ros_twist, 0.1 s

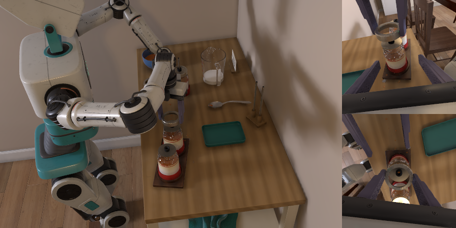R 407 -185 187, 0 1 -100, 81 -59 0, 72. L 411 -105 134, -22 -83 -52, -97 26 0, 104. Base. Camera 183 -1210 1163, 16 72 -67, 96 -28 -8

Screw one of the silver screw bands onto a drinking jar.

right_twist: {linear: {x: 0.000, y: 0.000, z: 0.000}, angular: {x: 0.00, y: 0.00, z: 0.00}}
right_gripper: {position: 0.062}
left_twist: {linear: {x: 0.005, y: -0.036, z: -0.013}, angular: {x: -0.11, y: 0.04, z: 0.43}}
left_gripper: {position: 0.104}
cmd_vel: {linear: {x: 0.000, y: 0.000}, angular: {z: 0.00}}
